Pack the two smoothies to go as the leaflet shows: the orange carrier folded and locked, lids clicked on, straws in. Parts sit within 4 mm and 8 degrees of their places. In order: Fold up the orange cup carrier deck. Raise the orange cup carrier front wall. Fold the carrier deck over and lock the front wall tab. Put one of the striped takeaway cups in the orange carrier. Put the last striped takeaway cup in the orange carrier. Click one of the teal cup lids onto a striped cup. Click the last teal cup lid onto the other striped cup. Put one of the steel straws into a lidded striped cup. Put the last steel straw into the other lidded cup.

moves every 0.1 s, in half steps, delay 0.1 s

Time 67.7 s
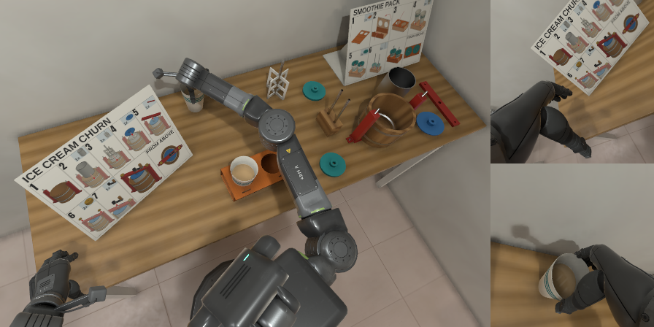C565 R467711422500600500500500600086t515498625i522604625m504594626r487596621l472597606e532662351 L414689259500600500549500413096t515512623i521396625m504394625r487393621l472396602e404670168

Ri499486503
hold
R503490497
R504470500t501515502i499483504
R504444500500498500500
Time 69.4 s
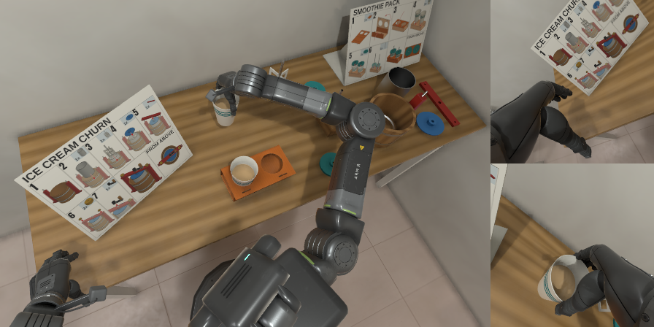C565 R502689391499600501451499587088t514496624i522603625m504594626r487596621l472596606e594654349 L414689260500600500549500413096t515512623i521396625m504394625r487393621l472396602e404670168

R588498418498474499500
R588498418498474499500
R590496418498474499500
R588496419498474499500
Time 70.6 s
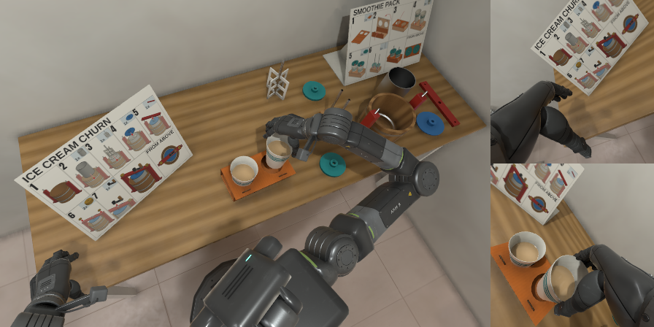C565 R540690356500600500422500562088t516495624i520601626m504594626r487596621l472596606e629674325 L414689259500600500549500413096t515512623i521396625m504394625r487393621l472396602e403670168

Rt500521503i500487503
hold
R497498501
hold
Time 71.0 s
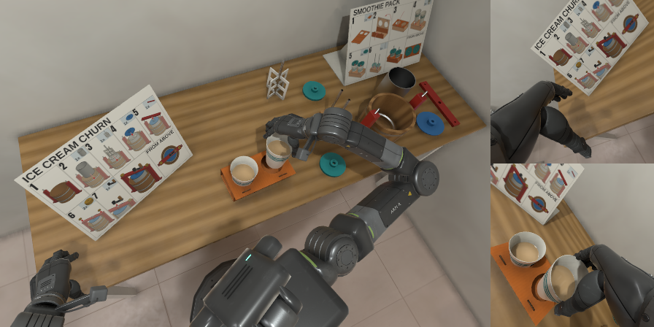C565 R540690356500600500422500562088t515495625i521602626m504594626r487596621l472596606e629674325 L414689259500600500549500413096t515512623i521396625m504394625r487393621l472396602e403670168

hold
hold
R501512498t501519502i499486503
R501528498
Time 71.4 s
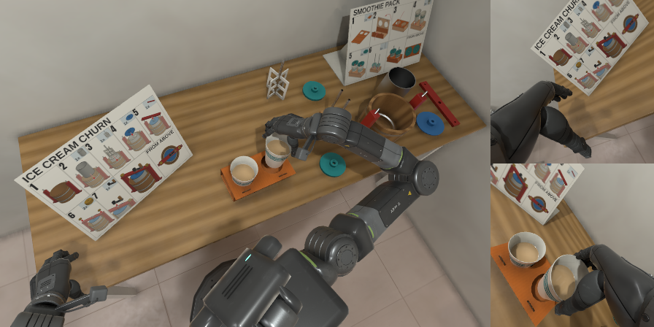C565 R540690356500600500422500562087t515496625i521602625m504594626r487596621l472596606e629674325 L414689259500600500549500413096t515512623i521396625m504394625r487393621l472396602e403670168

R500540500e508518486
R500544500e506520485
R498544499
R498544499
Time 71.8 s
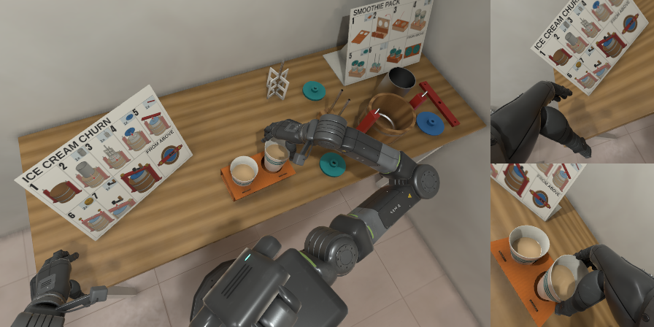C565 R540699357500600500422500562087t515496624i521602625m504594626r487596621l472596606e631677322 L414689260500600500549500413096t515512623i521396625m504394625r487393621l472396602e403670168

R501540498
R500530500
R498522499
R498520499
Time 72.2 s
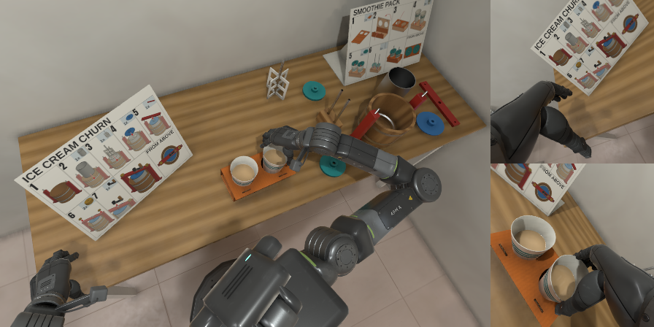C565 R540707356500600500422500562087t515496624i521602625m504594626r487596621l472596606e632679320 L414689259500600500549500413096t515512623i521396625m504394625r487393621l472396602e403670168

R498518499
R500514500
R500506500
hold
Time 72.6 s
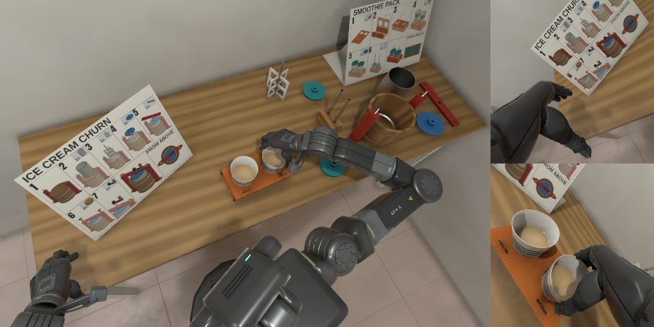C565 R540711356499600500422499562088t515495624i521602625m504594626r487596621l472596606e632679319 L414689259500600500549500413096t515512623i521396625m504394625r487393621l472396602e403670168

Ri499485503
hold
R502506501t501514502i499488503l500499501
R502506501t500505501i500496501l500501500
Rt500501500i500501500m500501500r500501500
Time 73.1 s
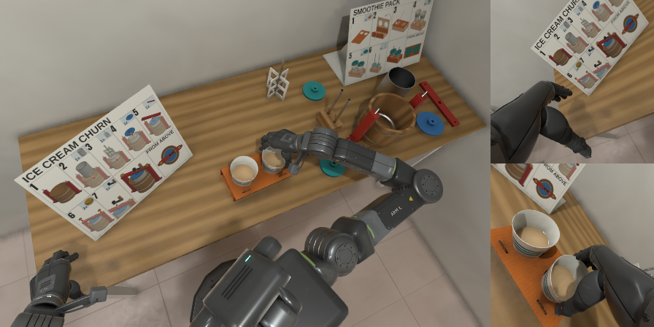C565 R539711356499600501422499562088t515494624i521601626m504594626r487596621l472596606e633679319 L414689259500600500549500413096t515512623i521396625m504394625r487393621l472396602e403670168

Rt500500501i500502499m500502500r500502500l500501499
Rt500500501m500503500r500503500l500502499
Rt500500501m500503500r500503500l500503499
Rt501500500i500501500m500507500r500507500l500506497
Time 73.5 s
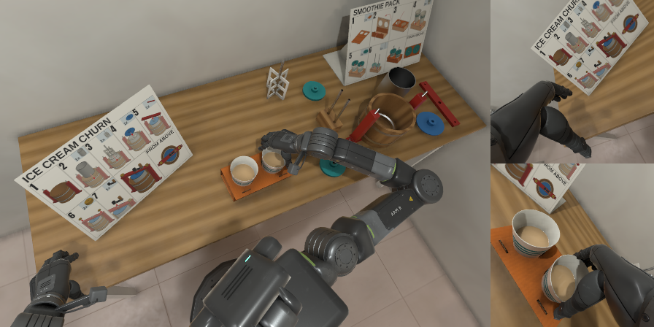C565 R540711356499600500422499562096t514488623i521604625m504596626r487599621l472596606e633679319 L414689259500600500549500413096t515512623i521396625m504394625r487393621l472396602e403670168

Rm500510500l500506497
Ri499502499r500506500l500506496
Ri499502499
Ri499502499l500502499
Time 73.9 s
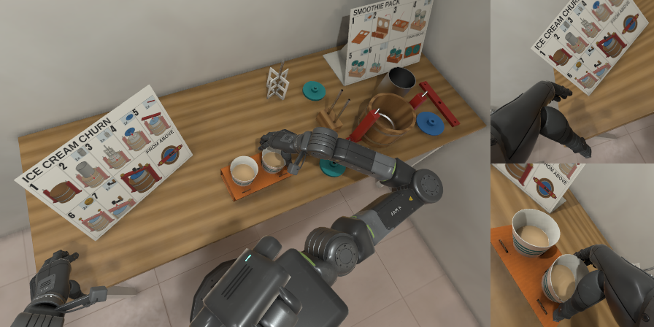C565 R540711356499600500422499562096t515487623i521604625m504606626r487606622l473603603e633679319 L414689259500600500549500413096t515512623i521396625m504394625r487393621l472396602e403670168

Ri500503499l499502499
hold
hold
hold
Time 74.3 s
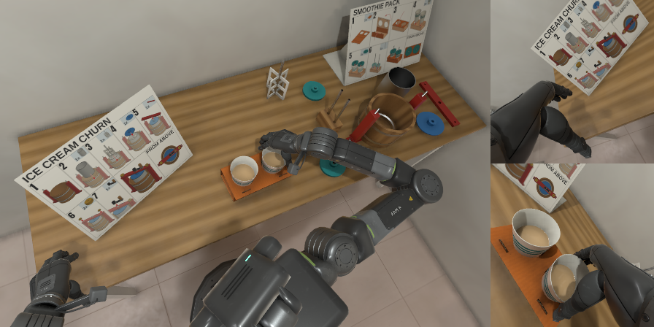C565 R540712356500600500422500562096t515487623i521607624m504606626r487607622l472605602e633679319 L414689259500600500549500413096t515512623i521396625m504394625r487393621l472396602e403670168

Ri500499500
hold
Rt500502500
hold
hold
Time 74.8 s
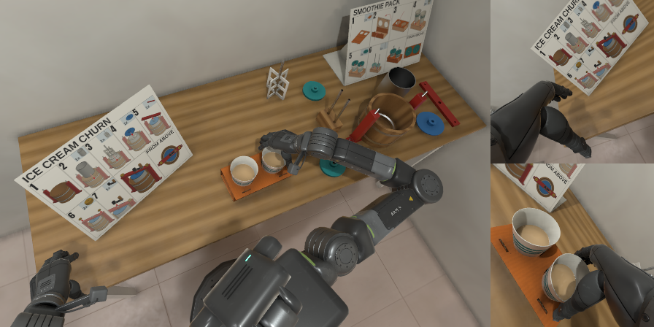C565 R540712356500600500422500562096t516489623i521606624m504606626r487607622l472605602e633679319 L414689259500600500549500413096t515512623i521396625m504394625r487393621l472396602e403670168

Rt499499500
hold
Rt500499500
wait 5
R500496500
R500484500
R500468500
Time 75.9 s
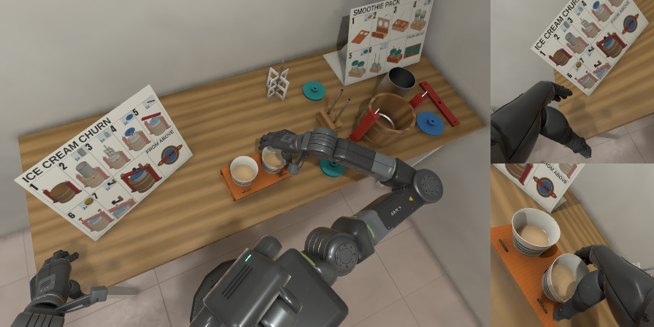C565 R540710356500600500422500562096t515488623i521606624m504606626r487607622l472605602e632679319 L414689259500600500549500413096t515512623i521396625m504394625r487393621l472396602e403670168

R498454499
R498446499
R500446500
R500454500
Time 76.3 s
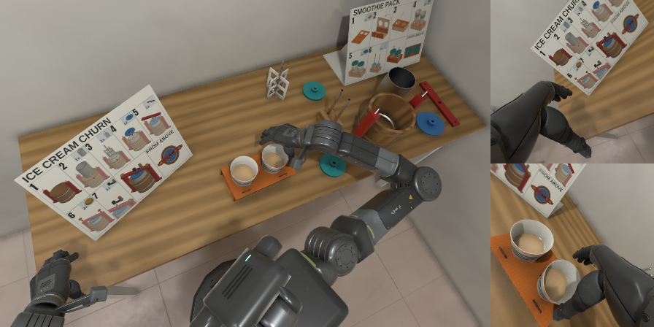C565 R540700356500600500422500562096t515488623i521606624m504606626r487607622l472605602e631677322 L414689259500600500549500413096t515512623i521396625m504394625r487393621l472396602e403670168

R499470502
hold
hold
hold
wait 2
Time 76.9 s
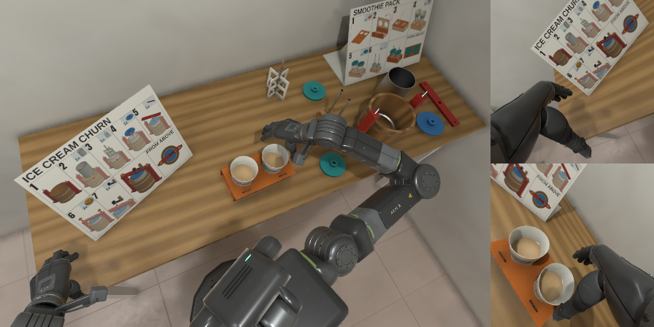C565 R540697356500600500422500562096t515488623i521606624m504606626r487607622l472605602e630676323 L414689259500600500549500413096t515512623i521396625m504394625r487393621l472396602e403670168

hold
R500500500
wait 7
R521500502500508500500t500508502i500492502m500497500r500497500l500498501
R543500505500518500500t500514502i500486502m500492500r500491500l500494503e517528470
R568500509500528500500t500516501i500484501m500489499r500488500l500492504
